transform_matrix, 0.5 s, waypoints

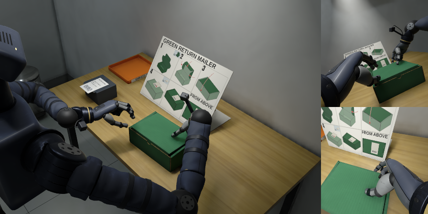R 591 -189 86, -22 58 -78, 96 -2 -28, 42, tips 18 6 125, 15 83 125, 7 43 73, -10 40 65, -21 39 59. L 448 -41 151, 57 -47 -68, -74 6 -66, 26, tips 15 -26 125, 24 -67 125, 7 -68 126, -10 -40 66, -21 -39 60. Base. Camera -173 -785 963, 58 54 -61, 68 -73 1
right matrix: 0.178 0.960 -0.216 0.591 0.813 -0.020 0.581 -0.189 0.554 -0.279 -0.784 0.086; gripper: 0.042; thumb: 0.018 0.006 0.125; index: 0.015 0.083 0.125; middle: 0.007 0.043 0.073; ring: -0.010 0.040 0.065; little: -0.021 0.039 0.059
left matrix: -0.353 -0.745 0.566 0.448 -0.882 0.063 -0.467 -0.041 0.312 -0.664 -0.679 0.151; gripper: 0.026; thumb: 0.015 -0.026 0.125; index: 0.024 -0.067 0.125; middle: 0.007 -0.068 0.126; ring: -0.010 -0.040 0.066; little: -0.021 -0.039 0.060
base: 0.000 0.000 0.000

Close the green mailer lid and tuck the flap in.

right matrix: 0.115 0.985 -0.126 0.591 0.815 -0.021 0.579 -0.189 0.567 -0.170 -0.806 0.080; gripper: 0.044; thumb: 0.014 0.006 0.125; index: 0.015 0.088 0.125; middle: 0.007 0.043 0.075; ring: -0.010 0.040 0.066; little: -0.022 0.039 0.060
left matrix: -0.442 -0.681 0.584 0.465 -0.847 0.102 -0.522 0.097 0.296 -0.725 -0.622 0.161; thumb: 0.015 -0.027 0.125; index: 0.024 -0.067 0.126
